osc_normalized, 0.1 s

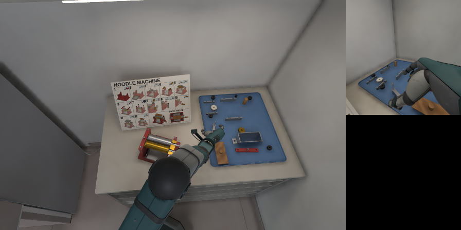R 314 -616 150, 63 -35 -69, -35 -92 15, 53, tips 15 0 124, 15 93 125, 6 44 74. Base. Camera 55 -191 1012, 43 -30 -85, -57 -82 0

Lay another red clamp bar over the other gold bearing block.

[-0.076, -0.076, -0.010, 0.039, 0.020, -0.032, -0.14, 0.000, 0.000, 0.000, 0.000, 0.000, 0.000, 0.000, 0.000, 0.000, 0.000, 0.000, 0.000]
